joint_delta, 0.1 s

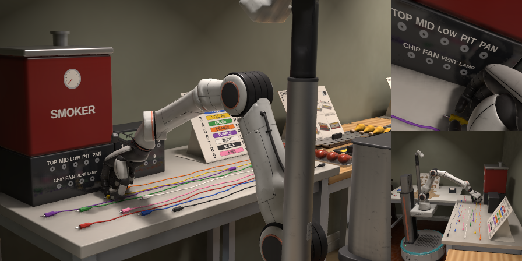R joints 6 21 94 12 34 -15, 754 2 -2, 4 25 -97, 99 -17 0, 5, tips 24 47 155, 25 86 156, 9 62 105, -14 57 94, -31 55 85. Torso joints 349. Base. Camera -614 939 522, 71 -68 -18, -69 -72 0

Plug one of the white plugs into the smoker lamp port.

R499500500499499502496t500504500i500496500m500500500r500500500l500500500 B500500500
